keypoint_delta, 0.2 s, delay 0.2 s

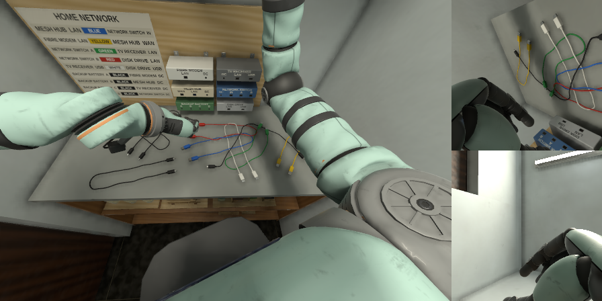R -94 -175 377, -87 -22 45, -4 -87 -49, 16, tips 12 19 105, 13 59 105, 6 36 62. L -92 293 289, -3 50 87, -93 -34 16, 16, tips 12 -19 105, 13 -59 105, 6 -36 63. Base. Head -22 50. Camera 570, 4 83 55, 100 -5 0

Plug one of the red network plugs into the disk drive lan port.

R504500500499503502499495497t500499500i500500500m500500500 L503500500495498500503501499i500500500m500500500 B480459377 E500500
